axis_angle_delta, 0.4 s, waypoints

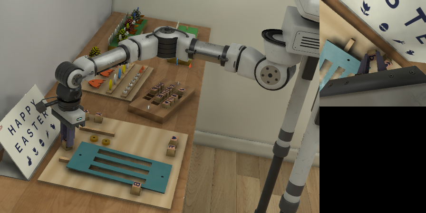R 826 181 838, 0 0 -100, 79 -62 0, 20. Base. Camera 466 1363 1661, 7 -88 -48, -98 -15 13

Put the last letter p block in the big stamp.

position: -0.5 -0.8 3.8; rotation: -0.01 -0.01 -1.00 3.4; gripper: 1.0
base: 0.0 0.0 0.0
